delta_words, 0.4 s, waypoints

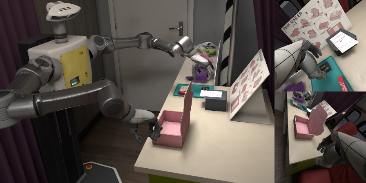R -5 561 820, 8 100 5, 86 -9 51, 28, tips 15 29 134, 25 72 135, 7 73 135, -11 73 131. L 347 611 1487, 0 100 0, -95 0 32, 62, tips 12 -12 134, 25 -90 136, 6 -89 136, -11 -43 71. Base. Camera 1581, -3 41 91, 100 7 0

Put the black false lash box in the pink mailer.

R tipaway 0 open 1t500499500m500500500 L right 32 down 28 away 44 ccw 2 close 1t500499500i500501500m500499500r500500501 B500500500
